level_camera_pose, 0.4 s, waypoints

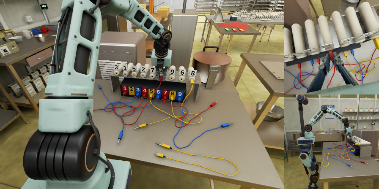R 101 433 736, 8 94 33, 97 -1 -22, 14. Base. Camera 1465, -2 60 80, 100 3 0
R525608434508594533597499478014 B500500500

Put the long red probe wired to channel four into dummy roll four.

R525608433508594533597499478025
